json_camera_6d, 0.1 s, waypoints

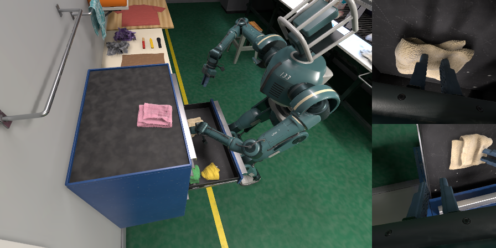R 123 -274 1285, -30 77 56, 34 64 -69, 20. L 68 44 1275, -13 9 99, -98 12 -14, 21. Base. Camera 1639, 4 -62 -79
{"right": {"position": [0.123, -0.274, 1.285], "rotation": [0.890, 0.015, 0.455, 0.342, 0.639, -0.689], "gripper": 0.020}, "left": {"position": [0.068, 0.044, 1.275], "rotation": [0.134, 0.988, -0.075, -0.982, 0.123, -0.144], "gripper": 0.021}, "base": [0.000, 0.000, 0.000]}

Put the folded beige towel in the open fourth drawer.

{"right": {"position": [0.122, -0.274, 1.284], "rotation": [0.890, 0.015, 0.455, 0.342, 0.639, -0.689], "gripper": 0.020}, "left": {"position": [0.066, 0.041, 1.287], "rotation": [0.135, 0.988, -0.075, -0.982, 0.123, -0.145], "gripper": 0.021}, "base": [0.001, 0.000, 0.000]}
